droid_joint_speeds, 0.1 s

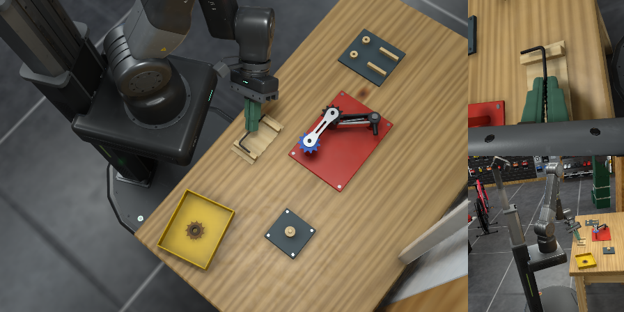R joints -37 38 138 -58 46 36, 307 -25 39, 10 -68 -72, -81 36 -46, 3. Torso joints 459. Camera 494 -456 1109, -18 31 -94, 96 28 -9

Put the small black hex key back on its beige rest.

[0.03, 0.12, 0.01, -0.14, -0.07, 0.16, 1.00, 0.000]
